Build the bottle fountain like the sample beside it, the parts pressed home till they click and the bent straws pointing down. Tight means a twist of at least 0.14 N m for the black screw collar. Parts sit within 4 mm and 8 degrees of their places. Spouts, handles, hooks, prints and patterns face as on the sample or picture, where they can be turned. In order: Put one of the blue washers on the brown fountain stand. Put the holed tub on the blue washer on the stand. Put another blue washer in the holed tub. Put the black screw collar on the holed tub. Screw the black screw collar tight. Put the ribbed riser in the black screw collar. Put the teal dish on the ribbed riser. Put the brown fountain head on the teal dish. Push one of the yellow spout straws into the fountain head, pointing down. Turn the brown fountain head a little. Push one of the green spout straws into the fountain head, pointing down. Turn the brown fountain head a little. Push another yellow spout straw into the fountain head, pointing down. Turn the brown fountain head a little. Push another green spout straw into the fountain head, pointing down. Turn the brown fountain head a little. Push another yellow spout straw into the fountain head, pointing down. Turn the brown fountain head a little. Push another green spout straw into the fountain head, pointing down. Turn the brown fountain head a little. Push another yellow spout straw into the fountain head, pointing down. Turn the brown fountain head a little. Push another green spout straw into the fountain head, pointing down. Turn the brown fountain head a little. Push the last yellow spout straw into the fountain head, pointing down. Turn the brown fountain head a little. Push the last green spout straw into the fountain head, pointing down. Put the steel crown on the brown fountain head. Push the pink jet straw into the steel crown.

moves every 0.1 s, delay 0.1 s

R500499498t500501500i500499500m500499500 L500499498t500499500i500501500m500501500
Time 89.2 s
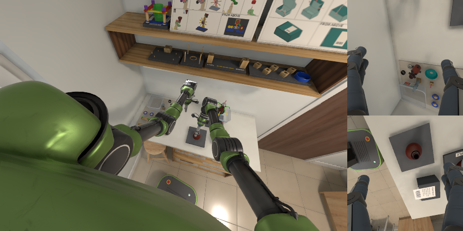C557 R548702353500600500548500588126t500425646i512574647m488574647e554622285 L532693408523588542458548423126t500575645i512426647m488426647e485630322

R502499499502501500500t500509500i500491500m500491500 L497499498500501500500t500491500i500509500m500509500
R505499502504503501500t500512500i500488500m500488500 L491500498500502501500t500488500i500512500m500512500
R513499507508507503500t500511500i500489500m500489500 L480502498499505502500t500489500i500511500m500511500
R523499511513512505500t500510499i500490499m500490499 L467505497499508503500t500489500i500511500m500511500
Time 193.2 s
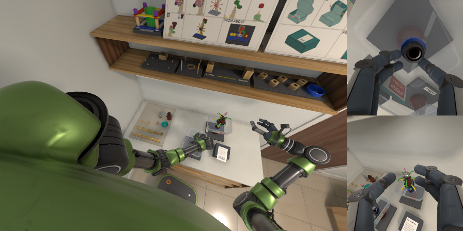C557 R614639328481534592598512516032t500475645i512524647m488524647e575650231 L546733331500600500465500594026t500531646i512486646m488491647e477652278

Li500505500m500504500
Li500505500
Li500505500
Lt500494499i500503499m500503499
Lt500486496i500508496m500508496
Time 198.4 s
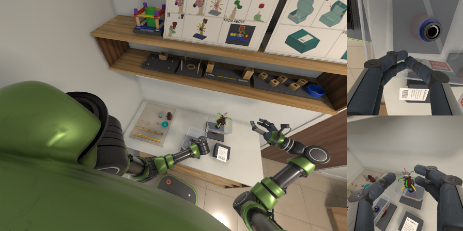C557 R614639328481534592598512516032t500475645i512524647m488524647e576650232 L547724320501600500536499593000t500508646i512496646m488496647e462655270

Lt500492496i500507497m500508497
Lt500495498i500505498m500507497
Lt500499500i500501500m500502499
Lt500501500m500502499
Lt500500499
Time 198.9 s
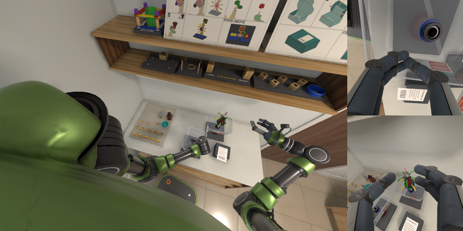C557 R614639328481534592598512516032t500475645i512524647m488524647e576650232 L548724320500600500534500594000t500506645i512497646m488496647e463655270

L501499500500499499500t500499499
L502499500500498499500i500501499
L502499500500496500500
L503499500500495500500t500499500
L504499501500495500500
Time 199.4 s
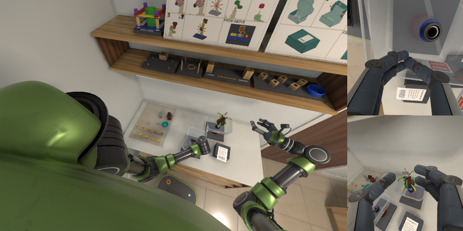C557 R614639328481534592598512516032t500475645i512524647m488524647e576650232 L548724321501600500532500595000t500507644i512497646m488496647e463655270

L504499501500496499500
hold
hold
L502499500500499500500
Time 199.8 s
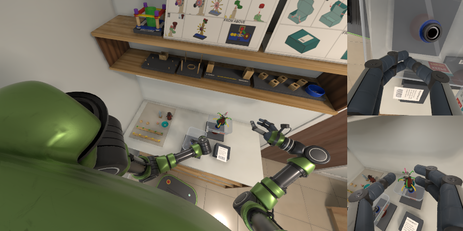C557 R614639328481534592598512516032t500475645i512524647m488524647e576650232 L549724321501600500528500596000t500507645i512497646m488496647e465655271

hold
hold
L500499499
hold
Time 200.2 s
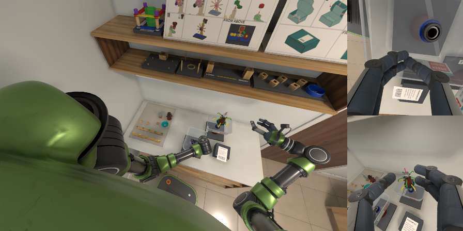C557 R614639328481534592598512516032t500475645i512524647m488524647e576650232 L549724321501600500527500596000t500507645i512497646m488496647e465654271

L500499500500499500500
L500499500500498500500
L501499501500496500500
L502499501500495500500
hold
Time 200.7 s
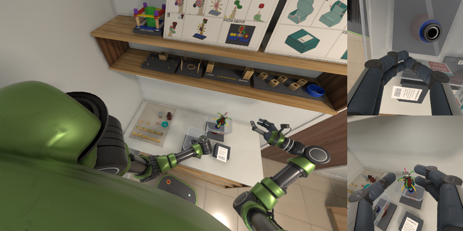C557 R614639328481534592598512516032t500475645i512524647m488524647e576650232 L549724321501600500525500597000t500507645i512497646m488496646e466654271

L501499500500497500500
hold
L500500500
hold
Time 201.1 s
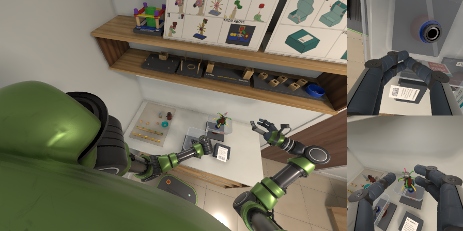C557 R614639328481534592598512516032t500475645i512524647m488524647e576650232 L550724321500600500522500598000t500507645i512497646m488496646e467654272

hold
L497499500
L495499501500499500500
L492499503500496500500
L490500506500492500500
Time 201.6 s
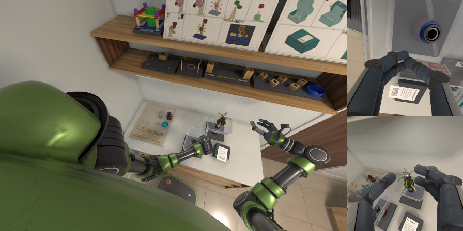C557 R614639328481534592598512516032t500475645i512524647m488524647e576650232 L550724322500600500521500598000t500507645i512497646m488497646e467654272

L489500509500487500500t500505501i500494501m500495501
L489500512500483500500t500516501i500482501m500482501
L491500514500480500500t500523501i500478501m500475501
L492500514500478500500t500520500i500478500m500478500
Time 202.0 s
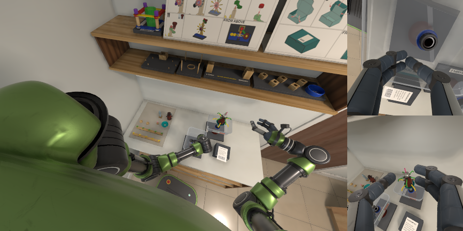C557 R614639328481534592598512516032t500475645i512524647m488524647e576650232 L547724324500600500509500600002t500512645i512492647m488492647e467654272

L493500514500477500500
L492501513500477500500
L492502513501477500500
L493503512501477500500
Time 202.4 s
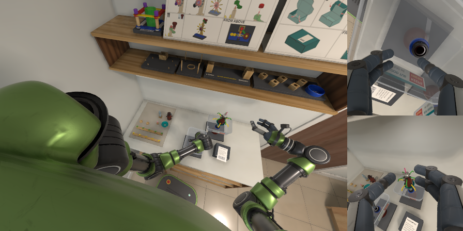C557 R614639328481534592598512516032t500475645i512524647m488524647e576650232 L544724329501600500484500599043t500531645i512471647m488471647e470654274

L493504511500477500500
L494504511500478500500
L494504511500478500500
L494504510500479500500
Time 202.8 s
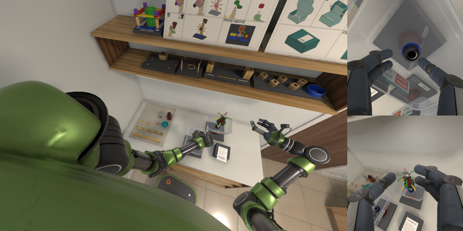C557 R614639328481534592598512516032t500475645i512524647m488524647e576650232 L542726333501600500459500591044t500531645i512470647m488470647e474653277

L495503508500483500500
L495502506500488500500
L497501503500493500500
hold
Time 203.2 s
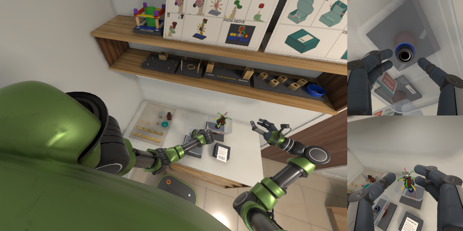C557 R614639328481534592598512516032t500475645i512524647m488524647e576650231 L541727336501600500442500581044t500531645i512470647m488470647e477651280

hold
hold
L499502500
L499506500
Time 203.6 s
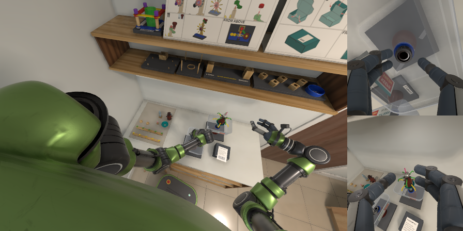C557 R614639328481534592598512516032t500475645i512524647m488524647e576650231 L541727336501600500439500579044t500531645i512470647m488470647e478651280

L499511500
L500515500
L500514500
L500510500
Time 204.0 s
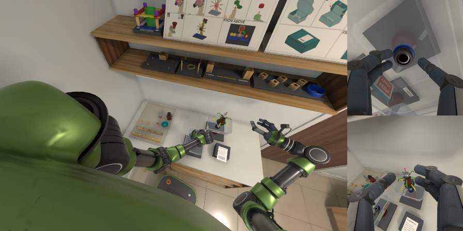C557 R614639328481534592598512516032t500475645i512524647m488524647e576650231 L541731336501600500439500579044t500531645i512470647m488470647e479651281

L499505499
hold
hold
Lt500496500i500504500m500505500
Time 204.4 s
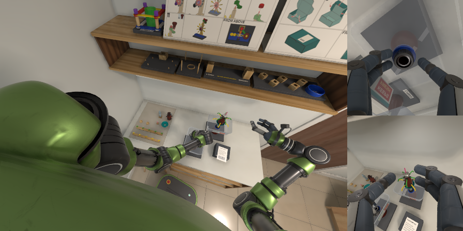C557 R614639328481534592598512516032t500475645i512524647m488524647e576650231 L541733336501600500439500579044t500531645i512470647m488470647e480650281

Lt500495500i500505500m500506500
Li500505500
Lt500495500i500505500m500506500
Lt500495500i500505500m500506500
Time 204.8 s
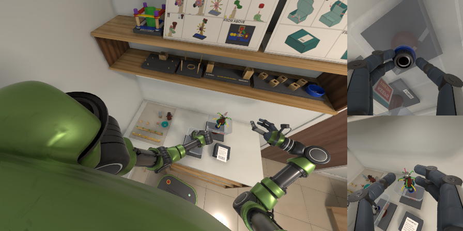C557 R614639328481534592598512516032t500475645i512524647m488524647e576650231 L541733336501600500439500579035t500527645i512475647m488475647e480650281

Lt500495500i500505500m500501500
Lt500495500i500501500
Lt500496499i500504499m500506498
Lt500486494i500512496m500515495
Lt500480491i500518494m500520493
hold
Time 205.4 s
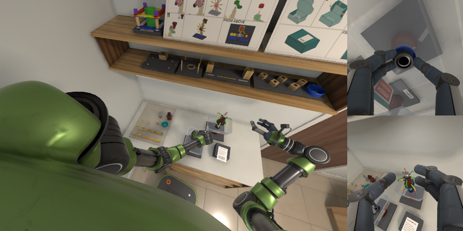C557 R614639328481534592598512516032t500475645i512524647m488524647e576650231 L541733336501600500439500579026t500521645i512478647m488478647e480650281

hold
hold
Lt500482493
hold
L498498500
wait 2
Lt500480492i500518493m500519493
Lt500478490i500520492m500522492
Lt500475488i500522491m500524491
Lt500474488i500523491m500525491
L499498499
L500498498m500525490
L501498496
L503498493
L505498491
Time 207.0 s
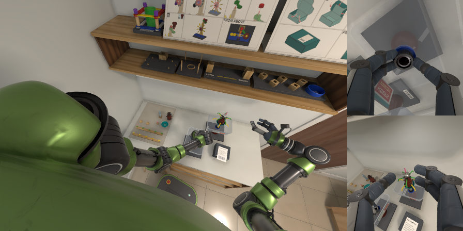C557 R614639328481534592598512516032t500475645i512524647m488524647e575650231 L541733336501600500439500579025t500521644i512479646m488479647e480650281

L507498489t500473487m500523491
L507498488500500500500
L507498488
L507498489
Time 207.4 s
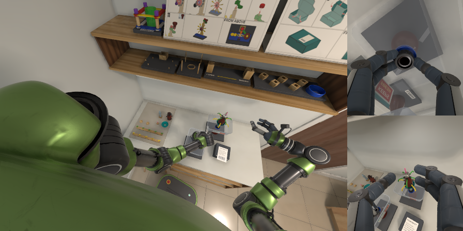C557 R614639328481534592598512516032t500475645i512524647m488524647e576650231 L543733333501600500439500579025t500522644i512480646m488480646e481650280

L506498491
hold
L503498496
hold
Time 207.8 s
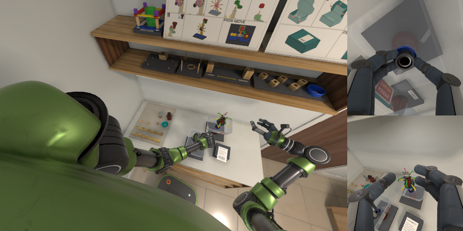C557 R614639328481534592598512516032t500475645i512524647m488524647e576650231 L544733331500600500439500579025t500522645i512481646m488480646e481650280

hold
L499498499
L497498501
L497498501500503500500
L497498501500505500500
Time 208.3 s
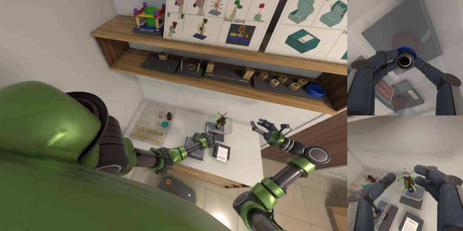C557 R614639328481534592598512516032t500475645i512524647m488524647e575650231 L544733331501600500439500579025t500522644i512481646m488480646e481650280

hold
hold
hold
hold
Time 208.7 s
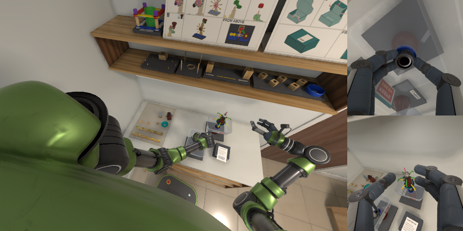C557 R614639328481534592598512516032t500475645i512524647m488524647e575650231 L544733332501600500442500582025t500522644i512480646m488480647e480651280

hold
L499499499500500500500
hold
L498499500
L498499500
L499499499500500500500
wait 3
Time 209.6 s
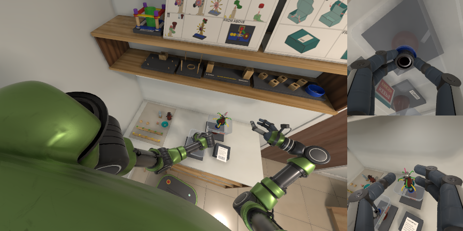C557 R614639328481534592598512516032t500475645i512524647m488524647e575650231 L544733331501600500441501581025t500522644i512480646m488480647e480650280

Lt500474489i500520492m500521492
L498499500t500487496i500510497m500510497
L498499500501502500500t500501500i500500501m500500501
Lt500502500i500498500m500499500
L498499500t500503500i500498500m500498500
Lt500503500i500497499m500497499
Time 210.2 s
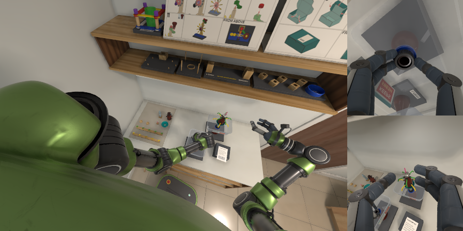C557 R614639328481534592598512516032t500475645i512524647m488524647e575650232 L544733332501600500442500582029t500524644i512478647m488478647e480651280

Lt500505500i500494499m500493499
Lt500504501i500494500m500493500
Lt500502501i500496500
Lt500501501m500498500
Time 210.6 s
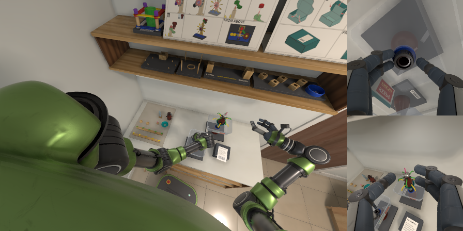C557 R614639328481534592598512516032t500475645i512524647m488524647e576650231 L544733332501600500443500582040t500529645i512472646m488472647e480651280

hold
Lm500501500
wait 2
L499496500
L499491500
L498481501
L497471503501501501500
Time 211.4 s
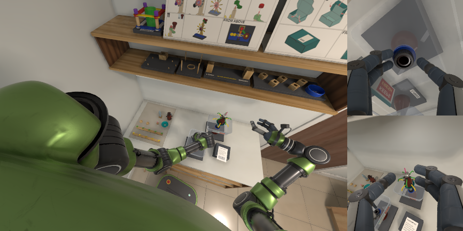C557 R614639328481534592598512516032t500475645i512524647m488524647e576650231 L544732332501600500443500582041t500530646i512471646m488472647e480651279

L494461509501501502500
L490456518t500496500i500504500m500505500
L481457529500499503500t500495500
L473462539t500495500i500504500m500505500
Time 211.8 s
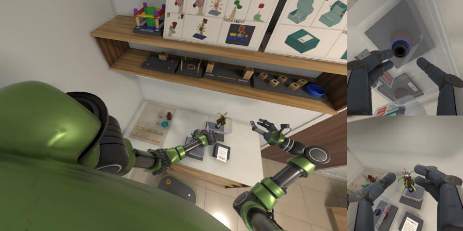C557 R614639328481534592598512516032t500475645i512524647m488524647e576650232 L543721334500600501443499582040t500529646i512472646m488472647e478651279

L464471546499498502500t500495500i500504500m500505500
L458481551498498501500t500495500i500504500m500505500
L453490552498497501500i500504500
L451496553498497501500t500497499i500501500m500503499
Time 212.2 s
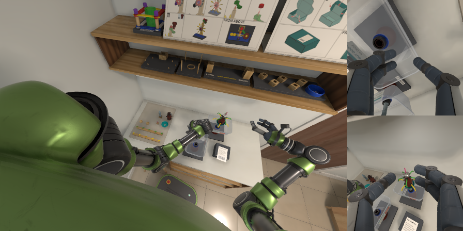C557 R614639328481534592598512516032t500475645i512524647m488524647e576650231 L533711348497600500442499581028t500522646i512477646m488479647e475651282

L449501552498498501500t500490497i500507499m500508498
L448504551497498501500t500501500i500502500m500501500
L447505550t500502501m500499501
L447505551498499500500m500496501
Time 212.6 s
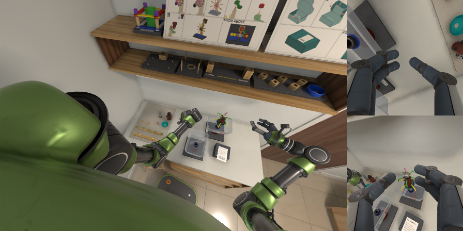C557 R614639328481534592598512516032t500475645i512524647m488524647e576650231 L517711365497600496440501580016t500516644i512482646m488484646e473651288

L447505551
L447505550499500500500
L447504550499500500500
L447503550
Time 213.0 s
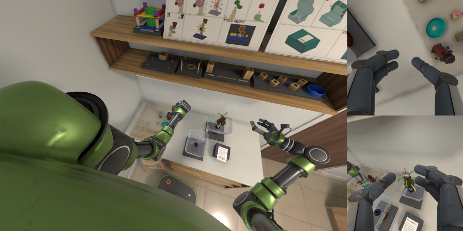C557 R614639328481534592598512516032t500475645i512524647m488524647e576650231 L500713382497600494439503579022t500520646i512481646m488481647e471649296

L447501550500499499500
L446500549
L445500548501500498500
L445500546501500497500
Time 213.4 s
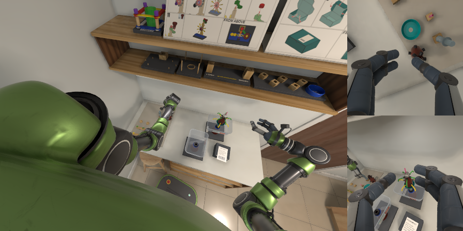C557 R614639328481534592598512516032t500475645i512524647m488524647e576650231 L484714398498600492439505579022t500520646i512481646m488480647e468645307

L449502541501500496500
L455504535501500495500
L467506525501500495500
L477506516501500496500
